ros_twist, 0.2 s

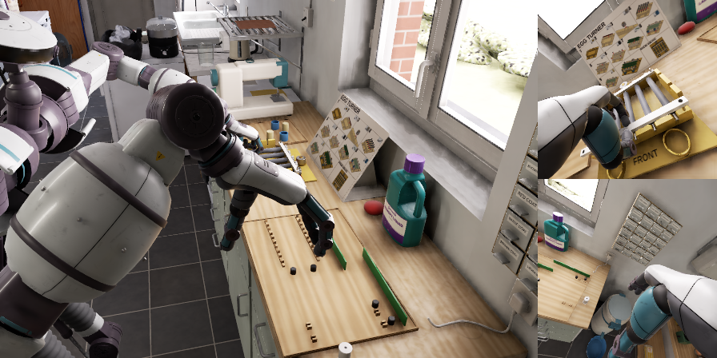R 621 -423 479, 0 0 -100, 100 0 0, 119, tips 21 -14 152, 30 130 154, 6 130 155. L 579 613 67, 3 7 -100, -95 -30 -5, 0, tips 27 -43 133, 31 -71 135, 9 -56 78. Base. Camera 587 -963 922, 4 85 -52, 100 -4 1

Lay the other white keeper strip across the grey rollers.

right_twist: {linear: {x: 0.000, y: 0.000, z: 0.000}, angular: {x: 0.00, y: 0.00, z: 0.00}}
right_gripper: {position: 0.119}
right_thumb: {thumb_x: 0.000, thumb_y: 0.000, thumb_z: 0.000}
right_index: {index_x: 0.000, index_y: 0.000, index_z: 0.000}
right_middle: {middle_x: 0.000, middle_y: 0.000, middle_z: 0.000}
left_twist: {linear: {x: 0.003, y: -0.003, z: -0.025}, angular: {x: 0.00, y: 0.00, z: 0.00}}
left_gripper: {position: 0.000}
left_thumb: {thumb_x: 0.000, thumb_y: 0.000, thumb_z: 0.000}
left_index: {index_x: 0.000, index_y: 0.000, index_z: 0.000}
left_middle: {middle_x: 0.000, middle_y: 0.000, middle_z: 0.000}
cmd_vel: {linear: {x: 0.000, y: 0.000}, angular: {z: 0.00}}
